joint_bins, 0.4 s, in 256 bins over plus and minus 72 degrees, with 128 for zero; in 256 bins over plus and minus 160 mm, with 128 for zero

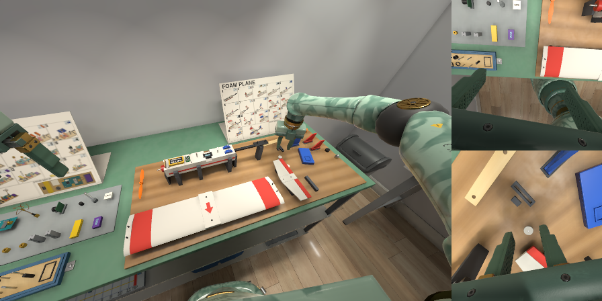R joints 96 34 -117 55 128 -79 60, 605 -344 77, 0 0 -100, -35 -94 0, 36. L joints 138 74 -109 122 154 -126 93, 365 342 330, 0 0 -100, 0 -100 0, 110. Torso joints 327. Base. Head -8 46. Camera 150 -11 564, 69 -10 -72, -14 -99 0

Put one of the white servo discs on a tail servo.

128 128 128 129 128 128 129 76 128 128 128 128 128 128 128 255 128 128 128 128 128 128
